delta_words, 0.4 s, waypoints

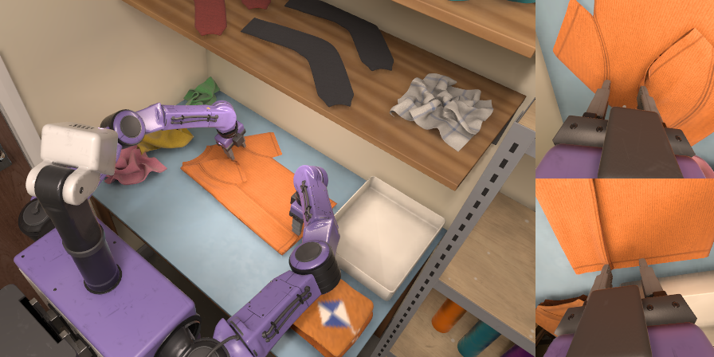R 154 1146 791, 0 100 0, 64 0 77, 50. L -62 1148 1098, 18 96 23, -62 29 -73, 50. Base. Camera 1189, 3 76 65, 100 -4 0

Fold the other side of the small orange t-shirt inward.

R right 2 up 19 away 3 tipaway 0 L right 3 up 19 away 2 tipaway 2 tipright 2 B500500500
